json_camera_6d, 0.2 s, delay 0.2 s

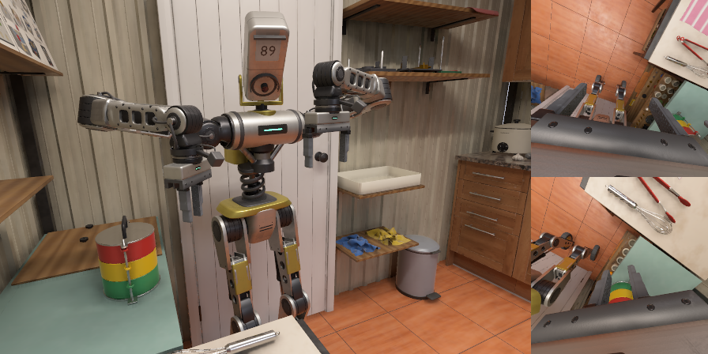R -165 83 671, 3 97 24, -35 23 -91, 30. L 158 -44 763, 3 97 23, -84 15 -52, 110. Base. Camera 503, -3 -97 -23
{"right": {"position": [-0.165, 0.083, 0.671], "rotation": [0.935, 0.059, -0.351, -0.355, 0.234, -0.905], "gripper": 0.030}, "left": {"position": [0.158, -0.044, 0.763], "rotation": [0.537, 0.184, -0.823, -0.843, 0.147, -0.517], "gripper": 0.110}, "base": [0.000, 0.000, 0.000]}

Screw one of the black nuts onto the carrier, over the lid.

{"right": {"position": [-0.168, 0.082, 0.673], "rotation": [0.934, 0.057, -0.352, -0.355, 0.231, -0.906], "gripper": 0.030}, "left": {"position": [0.155, -0.045, 0.763], "rotation": [0.536, 0.183, -0.824, -0.844, 0.148, -0.516], "gripper": 0.110}, "base": [0.000, 0.000, -0.180]}
